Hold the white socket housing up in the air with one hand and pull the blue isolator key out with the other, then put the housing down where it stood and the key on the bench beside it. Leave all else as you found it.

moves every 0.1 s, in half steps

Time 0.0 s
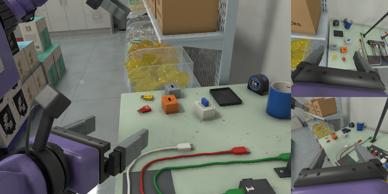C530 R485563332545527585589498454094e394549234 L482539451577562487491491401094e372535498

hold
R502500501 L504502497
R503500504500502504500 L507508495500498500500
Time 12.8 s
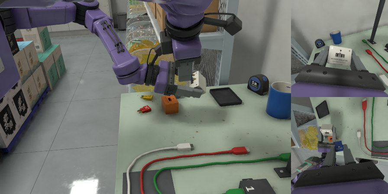C530 R520562380508588548508547412027e462500291 L537584409596526496486534407064e443536476

R525542495494474472500 L514518512480472530500
R525542495493474474500 L513518509480472530500
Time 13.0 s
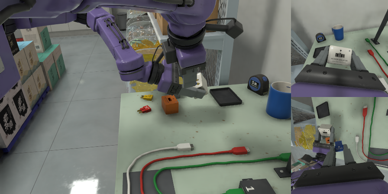C530 R522566380511588546520544412027e463502291 L539586410593536502492527404064e445535474

R525542495493474474500 L515520510480474530500
R525542495495474475500e505514503 L515520510480474530500
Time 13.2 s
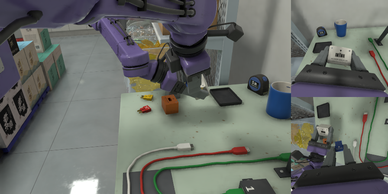C530 R524570379514588546530540413027e464504291 L540588411589545508498520402064e447534472

R525542495495474475500 L512520511480474530500
R523540494496474473500 L511518510480472530500
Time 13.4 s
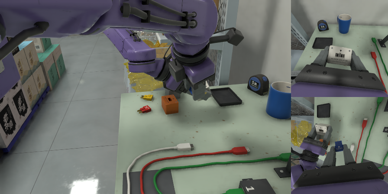C530 R526573379517587546538537415027e465505292 L541589411585552511503516401064e448534470

R523542494496476473500 L512518508481472529500
R523542494495476475500 L512520508481472529500
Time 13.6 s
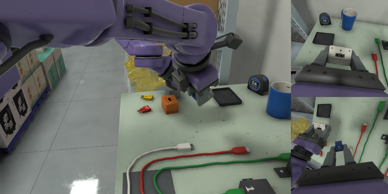C530 R528577379520587546548532418027e465507291 L542591412578560514510510401064e450534467

R525540495493474474500 L512524508481474529500
R525540495493474474500 L510540507482476527500
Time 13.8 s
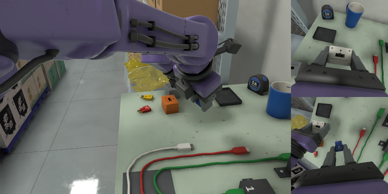C530 R531582378524586546559524423027e466510292 L544594413569570518521504402064e452534465

R524540496493474474500 L508556506485480521500
R524542496495474475500 L504570504490488515500
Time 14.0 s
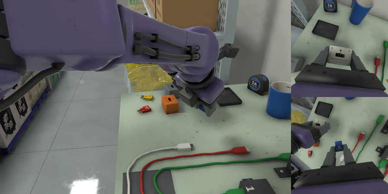C530 R533586378527584546567518428027e467512292 L545599414562576519527501404064e453536462

R525540495495474475500 L502572501496494509500
R522538496496476476500 L499560502
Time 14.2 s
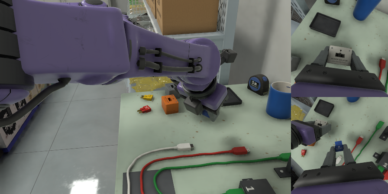C530 R536590377530583547574511434027e467515292 L545605414559579518530500404064e454539460

R520534496496478478500 L500542500
R514524498497484483500 L499522502
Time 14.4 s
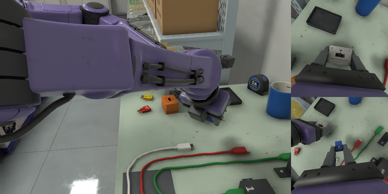C530 R537592377532582548578506438027e468518292 L545609414558579519530500405064e454541459

R510512498498492490500 L500510500499500497512
L498504499
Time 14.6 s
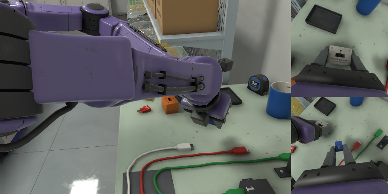C530 R539595377534580549582501442027e468519292 L545611414559579519530500405065e454542459

L498502499500500500500
hold
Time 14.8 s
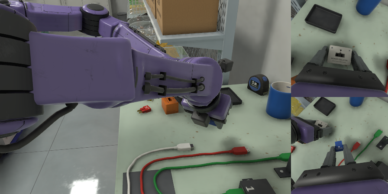C530 R539595377534580549582500442027e468519292 L545612414559579518530500405076e454542459

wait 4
R499500502
hold
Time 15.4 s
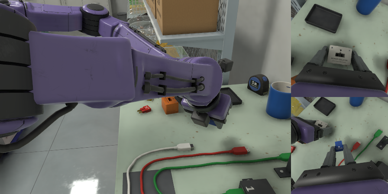C530 R539595377534580549582500442027e468519292 L545612414559579519530500405076e454542458

hold
hold
L492490498
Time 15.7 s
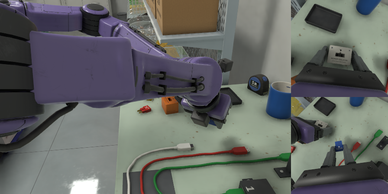C530 R539595377534580549582500442027e468519292 L545612414559579519530500405076e454542458

L480474495
R500502504 L462446492
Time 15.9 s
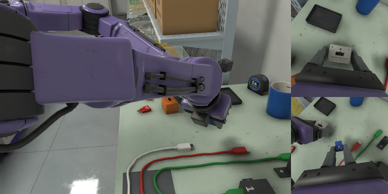C530 R539595377534580549582501442027e468519292 L544610414559579518530500405076e454541460

R504504515 L443422494e480462544
R508508533 L431404499e474452552
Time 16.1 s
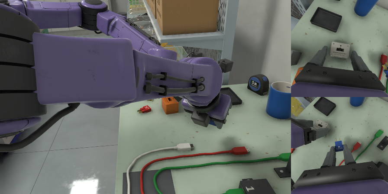C530 R539595377534580549582501442027e468520293 L540605413559579518530500405076e452538463

R515514550 L429398507
R520534559 L435402514
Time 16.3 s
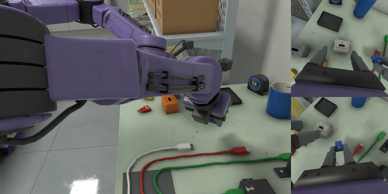C530 R540596382534580549582501442027e469522297 L532594413559578518530500404076e450533468

R522550558499500497500 L443414516
R516564544 L457438514
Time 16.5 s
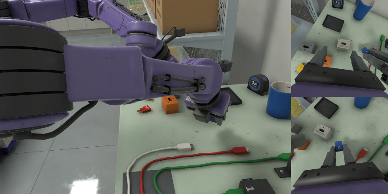C530 R542601387534581549582501443027e470527304 L527586415559578518530500404076e447528473

R509564527501500498500 L473460509
R504554509 L487482504
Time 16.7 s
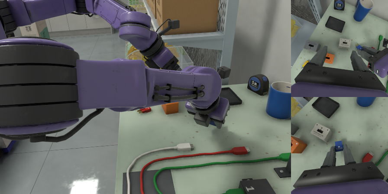C530 R543607391534580549582500443027e470532308 L523581416559579518530500404076e445526475

R502540501
R500524500 L498498499
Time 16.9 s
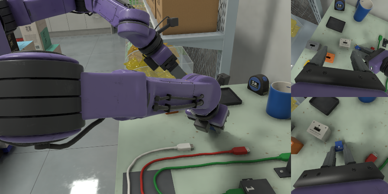C530 R544610391534580549582500443027e470535309 L523581416559579518530500405076e444526475

R500512500500500500512
hold
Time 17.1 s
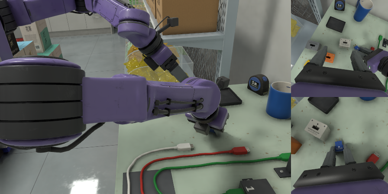C530 R544612391534580549582500443039e470536309 L523580416559579518530500405076e444525475

L500500500
hold
hold
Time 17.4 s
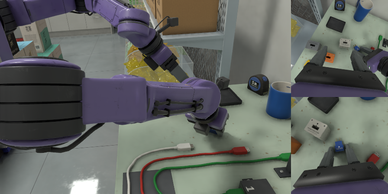C530 R544612391534580549582500443039e470536309 L523580416559579519530500405076e444525475

hold
R496492496 L500500500500500500518
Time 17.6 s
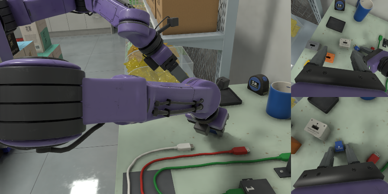C530 R544612391534580549582500443039e470536309 L523580416559579519530500405076e444525475

R490480488
R482456473
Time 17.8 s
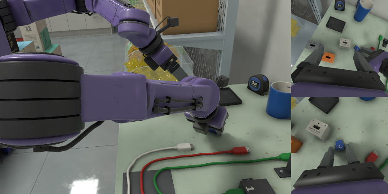C530 R543610390534580549582500443039e470534308 L523581416559579518530500405094e444525475

R472432457
R465416444e491412424
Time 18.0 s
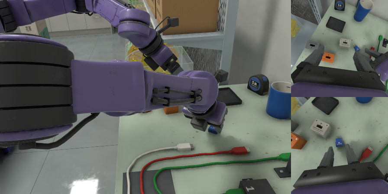C530 R540604385534580549582500442039e470528302 L523581416559579518530500405094e444525475

R462412438e483412422
R463412436
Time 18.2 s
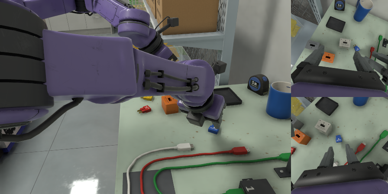C530 R538597381535580549582500442039e469520295 L523581416559579518530500405094e444526475

R464416437499500502540
R468426444499498502540
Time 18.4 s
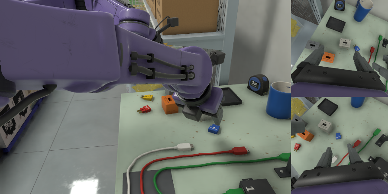C530 R534590375535580549582500442050e466513288 L523581416559579518530500405094e444526475

R473440455499498502540
R481460470499500502515
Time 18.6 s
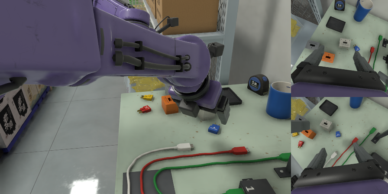C530 R532584371534580549582500443087e464510283 L523580416559579518530500405094e444526475

R490478484500500500500
R496492494
